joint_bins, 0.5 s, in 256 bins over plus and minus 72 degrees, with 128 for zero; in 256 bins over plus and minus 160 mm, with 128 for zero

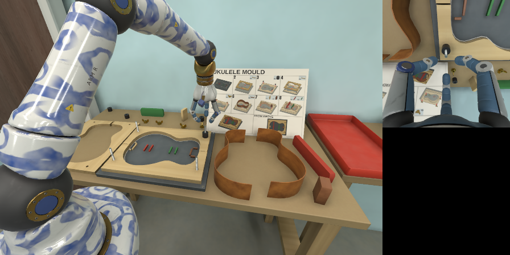R joints 19 35 -7 83 9 57 -89, 566 -210 123, 11 1 -99, 49 87 6, 41, tips 0 -28 146, 25 14 146, -24 14 146. Torso joints 500. Base. Camera -77 -302 463, 84 20 -51, 21 -98 -4

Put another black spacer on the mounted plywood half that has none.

128 128 128 128 128 128 128 73 128 128 128 128 128 128 128 128 128 128 145 95 128
